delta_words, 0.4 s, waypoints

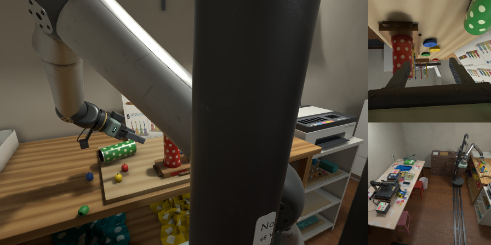R -166 279 661, 67 57 48, -58 0 81, 75. Base. Camera 419, 0 33 95, 100 -1 0

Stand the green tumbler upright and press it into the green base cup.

R left 99 down 17 away 49 tipnear 3 ccw 5 tipleft 4 B500500500
